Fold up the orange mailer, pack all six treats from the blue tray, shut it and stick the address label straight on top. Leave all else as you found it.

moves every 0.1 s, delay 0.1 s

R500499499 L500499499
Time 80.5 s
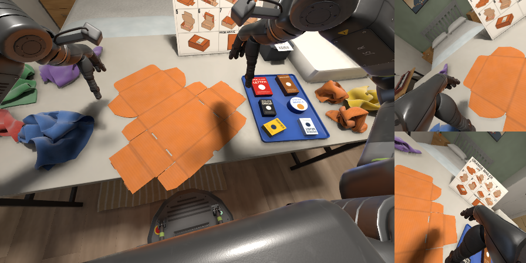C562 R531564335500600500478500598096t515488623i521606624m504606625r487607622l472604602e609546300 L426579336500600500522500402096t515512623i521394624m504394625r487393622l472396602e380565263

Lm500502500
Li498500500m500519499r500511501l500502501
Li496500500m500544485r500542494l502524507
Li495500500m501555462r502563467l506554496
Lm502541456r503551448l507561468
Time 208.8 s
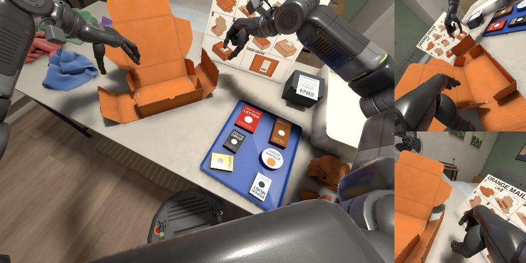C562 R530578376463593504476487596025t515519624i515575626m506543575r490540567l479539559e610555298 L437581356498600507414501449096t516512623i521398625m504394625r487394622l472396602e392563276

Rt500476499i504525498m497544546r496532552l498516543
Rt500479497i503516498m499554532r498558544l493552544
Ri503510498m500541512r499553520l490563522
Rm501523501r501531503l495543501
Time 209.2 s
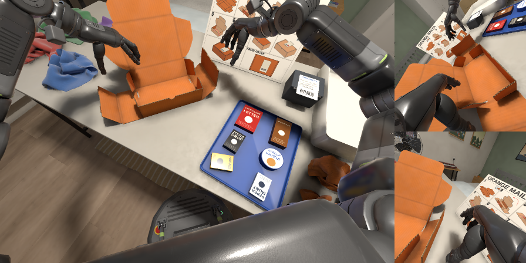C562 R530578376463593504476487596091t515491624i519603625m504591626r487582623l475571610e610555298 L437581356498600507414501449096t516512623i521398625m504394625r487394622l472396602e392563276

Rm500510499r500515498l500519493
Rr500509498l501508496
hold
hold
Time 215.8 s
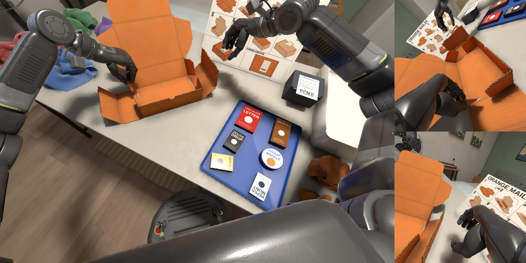C562 R529578376463593504476487596040t515519624i521574626m504574625r488575622l473577609e610555298 L437597356498600506413501451004t515464625i521445626m504444626r487442622l472439609e392570274

Lt501487495i499505498m500503498r501503499l500508500
Lt503476490i499510495m500505497r501504498
Lt504469485i499515492m501509495r501505498
Lt503472486i499516492
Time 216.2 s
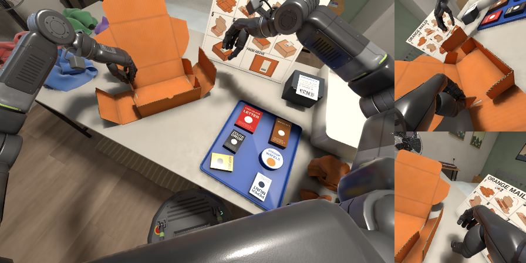C562 R530578376463593504476487596040t515519624i521574626m504574625r488575622l473577609e610555298 L437597356498600506413501451000t516459624i521447625m504445625r488444621l472448609e392570274

Lt502473487i497517492r500502499
hold
hold
R500498499 Lt505473487
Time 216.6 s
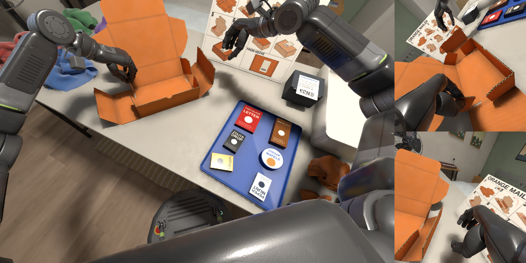C562 R529578376463593504476487596040t515519624i521574626m504574625r488575622l473577609e610555298 L437597356498600506413501451000t513459623i517447625m505446625r488445621l472449609e392570274

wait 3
Lt507473487i503518491
hold
L501499496
L502501492
L503504489502500501500
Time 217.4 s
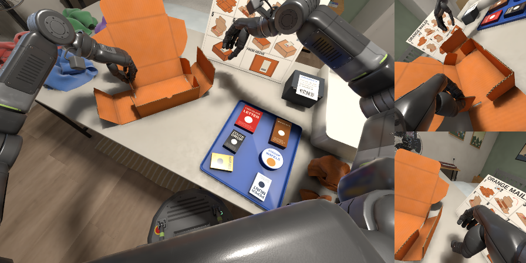C562 R530578376463593504476487596040t515519624i521574626m504574625r488575622l473577609e610555298 L437597356498600506413501451000t514459623i519447625m505446625r488445621l472449609e391570274

L504506488505500502500
L504508487508500504500
L504508488511500505500
L503508489512500505500
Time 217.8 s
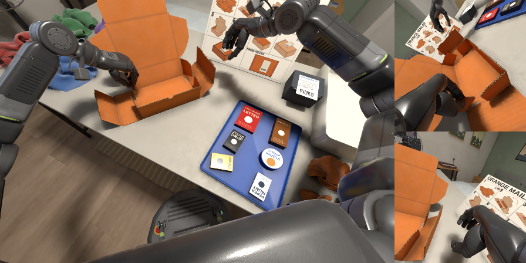C562 R530578376463593504476487596040t515519624i521574626m504574625r488575622l473577609e610555298 L439599352495599513413502451000t514459623i519447625m505446624r488445620l472449609e388573269

R499499499 L503508490513500505500
L502507492510500504500r500500501
L501504495505500502500
hold
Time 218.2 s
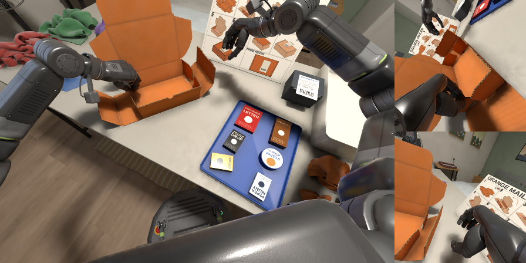C562 R530578376463593504476487596040t515519624i521574626m504574625r488575622l473577609e609555298 L440601349488595530413504452000t514459623i519447625m505446624r488445621l472449609e384577262

L499501500500500500500t506474487i500519491r500502499
hold
hold
Li497517492
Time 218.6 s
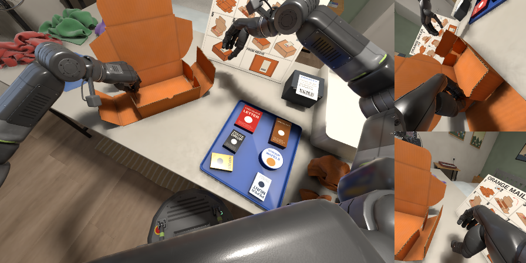C562 R529578376463593504476487596040t515519624i521574626m504574625r488575622l473577609e609555298 L440601349487594531413504452000t515459623i522447625m505446624r488445621l472449609e384577262

R498501499
R490512503500499500500 L500502498
R482524507500497501500 L500503497i500520491l501500500
R477531510499497501500 L500504497
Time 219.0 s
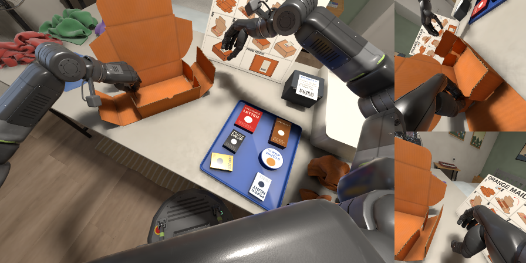C562 R528580377463593504475487596040t515519624i521574626m504574625r488575622l473577609e608556299 L440602349487594531413504452000t515458623i518446625m505446624r488445621l472449609e383577262

R476532510499497501500 L500504497
R476532509500497501500 L500504497t505474488i497518491m499507497
R478529508500498502500 Lr500501500l500501499
R486518505
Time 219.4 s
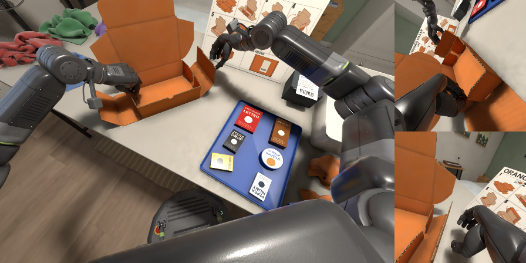C562 R520592380462593500471488595040t515519624i521574626m504574625r488575622l473577609e602562304 L441602348487594532413504452000t516459623i523447625m505447624r488446621l473449609e383578261

Li496516492m501506498
hold
R500498499
Li493514493
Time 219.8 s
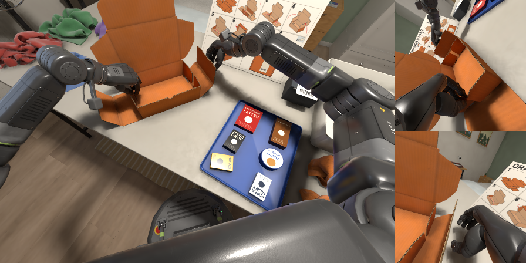C562 R515598382461592500470487595040t515519624i521574626m504574625r488575622l473577609e599565305 L440603348487594532413504452000t517460624i527448625m504447625r487446621l473450608e383578261

hold
R496501497500499500500
R489506494499499499500e495499504 Li497519491m500506497r500502500l501500500
R484509492499498499500
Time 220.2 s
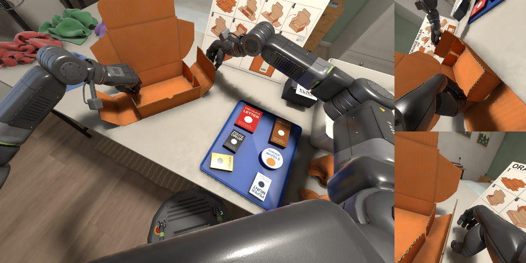C562 R515598382461592500470487595040t515519624i521574626m504574625r488575622l473577609e598565305 L441603348487594532412504452000t516459624i522446625m504446625r487446621l472449608e383578261

R482507492500498499500
R485502492505497498500
R489496492512495498500 Li500520490r500503499
R491491492516492498500
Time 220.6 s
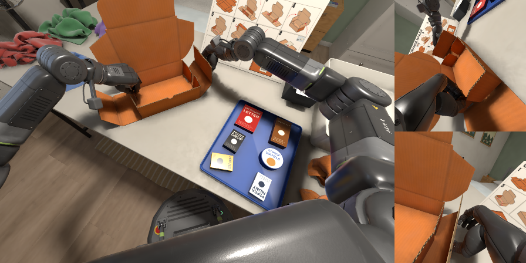C562 R509601379462593500467487593040t515520624i521574626m504574625r488575622l473577609e596565307 L441603348487594532412504452000t515459624i520447625m503446625r487446622l472449609e383578261

R491489491516489498500
R489488491515487498500
R489489491514487499500 Ll500499500
R490491491513486499500i501499499
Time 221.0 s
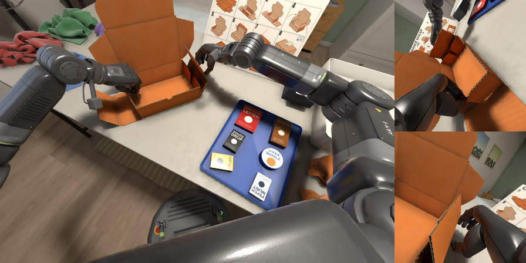C562 R505598377464592515454468583040t515519624i521574626m504574625r488575622l473577609e598566305 L441603348487594532412504452000t515459624i520447625m503447625r487447622l473449609e383578261

R491494491511484500500
R492495492510483500500
R493495493509483500500
R493495493509483499500i500502500
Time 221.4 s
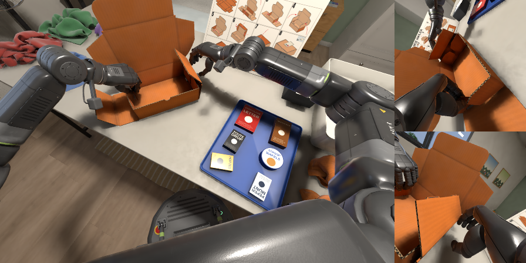C562 R501595374461589522437456565039t515519624i521573625m504574625r488575622l473577609e600565304 L441603348487594531413504452000t515459624i520447625m504447625r487448621l472448609e383578261

R493496493509483499500i500502501
R493496493509483499500
R494497493507482498500i500502501
R494498493506482496500e490508505 Lt505475488m501504498r501503499
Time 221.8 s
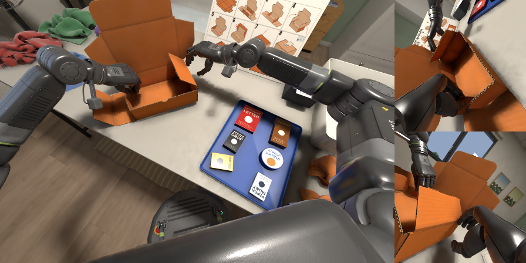C562 R498594372456587523424450542039t515519624i521572625m504574625r488575622l473577609e600564304 L440603348487594531413504452000t515459624i520446625m504448624r487449621l472448609e383578261

R493498493506481496500i501504500e488507506
R493498493506481496500
R493499492506481496500i501505501 Lt503475488i500522489m500502499
R494500493504485496500i501504501
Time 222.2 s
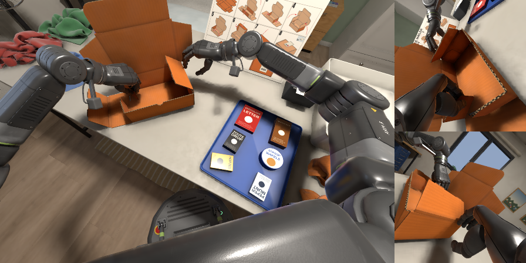C562 R496593370455587520414452517039t515519624i521573625m504574625r488574621l473576609e596567306 L440603348487594531413504451000t517459624i519445626m504449624r488451620l472448609e383578261

R496500495502491498500
Lt500475488i500522489m500503498
Rl500503499
hold
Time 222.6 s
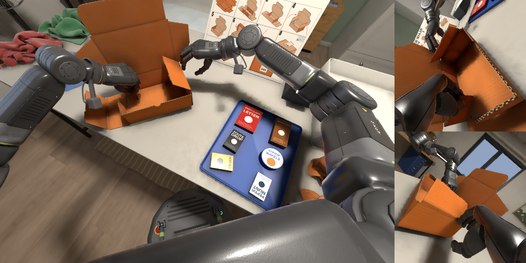C562 R495593368454587517412453503040t515519624i521574625m504574625r488574621l473575610e593569308 L440603348487594531413504451000t518459624i520445626m504450623r488451620l472448609e383578261

Rt500497500i501507500m500503500r500503500l500507499
R501499498t500494500i501511500m500506500r500507500l500510499
R505499498500498499500i501512500r500506500l501510499
R507498498500498500500i501510500l500508500 Lt499475488
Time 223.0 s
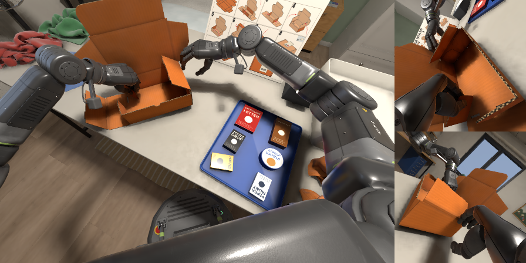C562 R496593368454587517412453503048t515516624i521578625m504578625r488579622l473582608e593569307 L440603348487594531413504451000t517459624i519445626m504451623r488451620l472448609e383578261

R507497497500498500500i501508500
R503491492500495499500i501504500
R499485486502492497500i500502500
R494481482503491497500i500501500l500499500 Lt498476488i500523488
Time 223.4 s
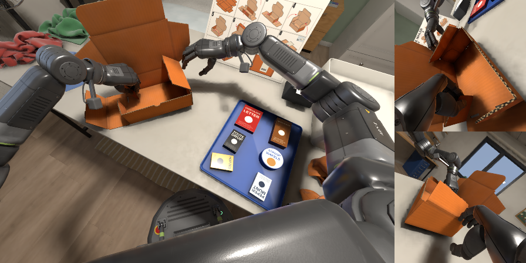C562 R498591366454588514411454498054t515514624i522585625m504580625r488581621l473586609e594569307 L440603348487594531413504451000t517459624i519445626m504451623r488451620l472448609e383578261

R493482483503491497500i500499500l500498500
R495489489i500497500l500497500
Ri500496500l500497500 Lt499476489i498520490m501505498
R500499499500500499500i500496500
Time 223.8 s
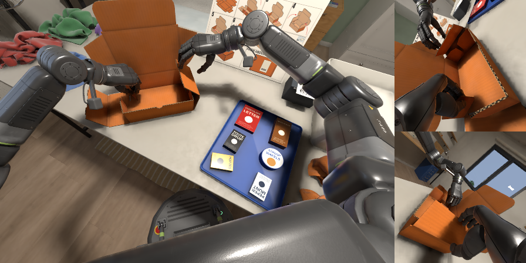C562 R496585361455588513411457488053t515513624i522583625m504580625r488581621l473584609e594566308 L440603348487594531413504451000t516460624i521447625m504449623r488451620l473448609e384578261

Ri499497500
Lt499475489i497518491r500501500
hold
hold
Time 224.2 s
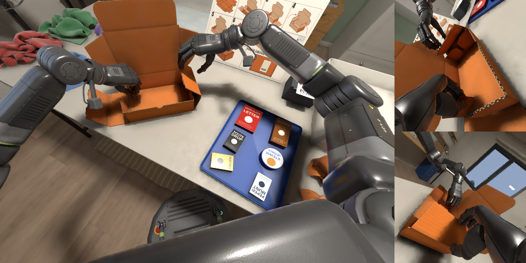C562 R496585361456589513410457488052t515513624i521580625m504580625r488581621l473583609e594566308 L441603348487594531413504451000t516460624i520447625m505449624r488451621l473448609e383578261

Li500521490m500506497r500502499
Rt500499500i500501500m500501500r500501500l500501500
R499501499t500493500i500508500m500507500r500507500l500507500
R498502498500500499500t500491500i501512499m500509500r500509500l500508500
R497505498i501512499
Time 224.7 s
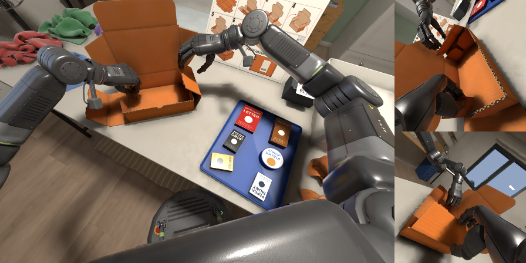C562 R496585361456589513410457488055t515512624i521582625m504582625r488583622l472585609e594566308 L441603348487594531413504452000t515460624i521447625m504449624r488451620l473448609e384578261

R497506498i500506500 Li498519490r501502499
R497511498501499500500i500499500l500501500e499502500
R497513498502498500500
R497515499502498501500i500497500 Lt499475489i496517492
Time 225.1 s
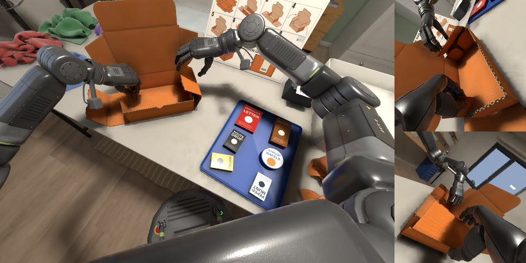C562 R495588361457589513410458488071t515505624i521593625m504589625r488590621l472591609e593567308 L441603348487594531413504451000t516460624i523447625m504449624r488451620l473448609e384578261

R497516499
R498512499 Li496515493
R499505499i500498501
hold
